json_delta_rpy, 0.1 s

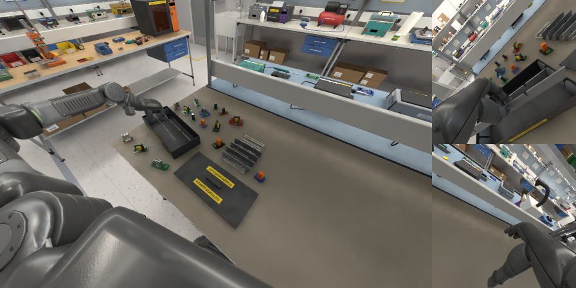R 380 -416 1176, 0 0 -100, 88 -48 0, 96, tips 15 -12 123, 21 106 124, 4 106 125, -13 107 122, -28 104 102. L 446 493 963, 9 0 -100, -89 45 -8, 0, tips 15 -41 124, 24 -53 125, 6 -54 125, -10 -43 56, -22 -41 51. Base. Head 23 49. Camera 69 32 1419, 59 26 -76, 40 -92 -1

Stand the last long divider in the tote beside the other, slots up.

{}
